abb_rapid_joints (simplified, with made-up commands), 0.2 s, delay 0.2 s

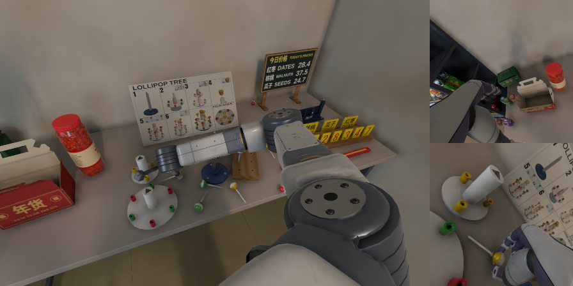R joints 58 55 -83 101 28 -79 78, 550 -356 19, -11 -23 -97, 90 -43 0, 12, tips 15 28 124, 15 66 125, 7 45 63, -10 42 56, -22 42 51. L joints 117 18 -74 68 77 -98 47, 623 80 547, 0 0 -100, -100 0 0, 96, tips 15 12 123, 21 -106 124, 4 -106 125, -13 -107 122, -28 -104 102. Torso joints 695. Base. Head -48 42. Camera 105 -63 633, 50 -56 -66, -75 -66 0
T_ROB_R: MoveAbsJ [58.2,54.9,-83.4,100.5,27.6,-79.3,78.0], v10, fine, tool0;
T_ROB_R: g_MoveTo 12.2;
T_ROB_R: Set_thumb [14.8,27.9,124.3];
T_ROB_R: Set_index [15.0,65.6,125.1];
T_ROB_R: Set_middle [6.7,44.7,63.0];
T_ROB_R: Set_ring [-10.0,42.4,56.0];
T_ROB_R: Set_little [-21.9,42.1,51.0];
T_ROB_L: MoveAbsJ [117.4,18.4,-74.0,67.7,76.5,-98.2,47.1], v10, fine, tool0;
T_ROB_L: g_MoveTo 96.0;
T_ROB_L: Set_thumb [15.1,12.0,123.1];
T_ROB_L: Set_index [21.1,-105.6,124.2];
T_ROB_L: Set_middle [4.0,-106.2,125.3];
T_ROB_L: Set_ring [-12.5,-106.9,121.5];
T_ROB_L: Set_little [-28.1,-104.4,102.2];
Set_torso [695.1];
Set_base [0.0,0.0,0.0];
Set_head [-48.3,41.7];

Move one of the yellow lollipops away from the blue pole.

T_ROB_R: MoveAbsJ [58.8,55.1,-83.8,100.9,28.0,-79.6,78.1], v20, fine, tool0;
T_ROB_R: g_MoveTo 14.2;
T_ROB_R: Set_thumb [14.8,25.8,124.3];
T_ROB_R: Set_index [14.9,67.8,125.0];
T_ROB_R: Set_middle [6.7,44.8,63.0];
T_ROB_R: Set_ring [-10.4,41.9,56.5];
T_ROB_R: Set_little [-21.5,42.2,51.2];
Set_base [-0.2,0.1,0.0];
Set_head [-48.2,41.7];
